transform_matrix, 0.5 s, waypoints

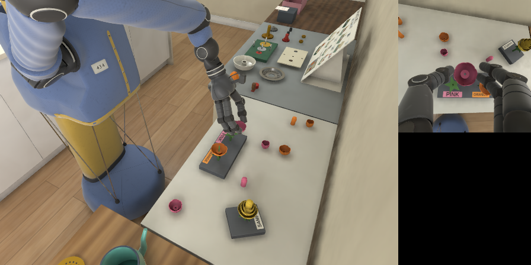R 764 -57 147, 54 -11 -83, -3 -99 11, 53, tips 0 -35 180, 15 41 178, -15 39 182. Base. Camera 939 -704 749, -32 63 -70, 89 46 0
matrix: 0.839 -0.031 0.544 0.764 0.036 -0.993 -0.111 -0.057 0.544 0.113 -0.832 0.147; gripper: 0.053; thumb: 0.000 -0.035 0.180; index: 0.015 0.041 0.178; middle: -0.015 0.039 0.182
base: 0.000 0.000 0.000

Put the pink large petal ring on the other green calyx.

matrix: 0.838 -0.029 0.544 0.737 0.037 -0.993 -0.110 -0.032 0.544 0.113 -0.832 0.142; gripper: 0.049; thumb: 0.000 -0.033 0.179; middle: -0.015 0.036 0.181
